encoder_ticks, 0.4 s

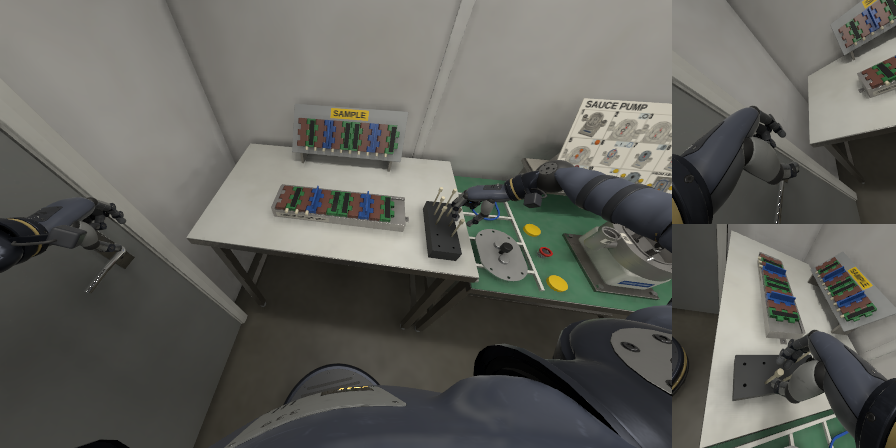R joints 58 81 -77 79 128 -54 -58, 472 -477 135, -11 14 -98, 77 64 0, 23, tips 15 28 124, 24 66 125, 6 66 126, -10 40 66, -21 39 59. L joints 79 94 -82 130 50 -48 52, 479 374 287, 26 0 -97, -97 0 -26, 29, tips 15 -17 125, 15 -77 125, 6 -44 74, -10 -40 66, -22 -39 60. Torso joints 820. Base. Head -11 52. Camera 124 -15 665, 60 -12 -79, -19 -98 0
2709,2971,1168,2945,3510,1435,1385,23,15,28,124,24,66,125,6,66,126,-10,40,66,-21,39,59,2947,3122,1112,3530,2617,1503,2640,29,15,-17,125,15,-77,125,6,-44,74,-10,-40,66,-22,-39,60,820,0,0,2048,1921,2640

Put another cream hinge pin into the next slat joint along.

2708,2969,1168,2942,3510,1436,1384,8,15,36,124,24,58,125,6,56,126,-10,40,66,-22,39,59,2947,3122,1112,3530,2617,1503,2640,28,15,-17,124,15,-77,125,6,-44,74,-10,-40,66,-21,-40,59,821,0,0,2048,1921,2640
